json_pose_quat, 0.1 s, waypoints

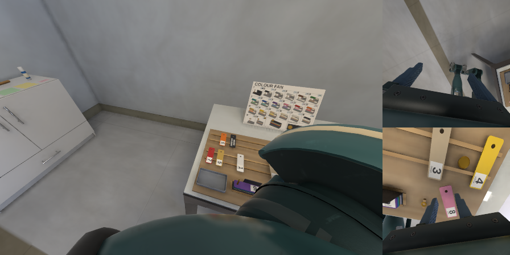R 57 -537 57, 0 0 -100, -43 -90 0, 41. L 405 340 400, 0 0 -100, 0 -100 0, 110. Base. Head -35 41. Camera 99 -48 610, 62 -43 -66, -57 -82 0
{"right": {"position": [0.057, -0.537, 0.057], "rotation": [0.000, -0.975, 0.222, 0.002], "gripper": 0.041}, "left": {"position": [0.405, 0.340, 0.400], "rotation": [0.000, -1.000, 0.000, 0.000], "gripper": 0.110}, "base": [0.000, 0.000, 0.000], "head": [-0.602, 0.720]}

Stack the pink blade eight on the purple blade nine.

{"right": {"position": [0.062, -0.541, 0.036], "rotation": [-0.001, -0.977, 0.215, 0.003]}, "base": [0.000, 0.000, -0.001], "head": [-0.590, 0.717]}
